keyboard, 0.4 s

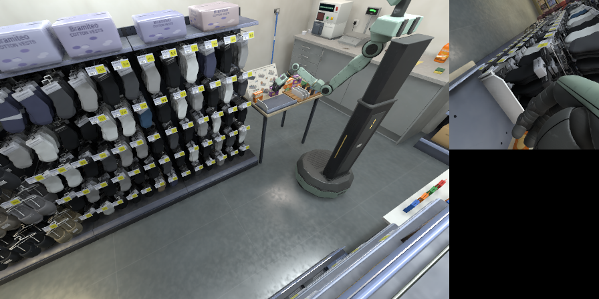R 462 936 1730, -20 92 34, -87 -2 -49, 15, tips 19 39 149, 31 73 150, 8 73 150, -14 48 80. Base. Camera 1900, -5 71 70, 100 6 0

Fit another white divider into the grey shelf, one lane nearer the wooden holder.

> d101 f24 w46
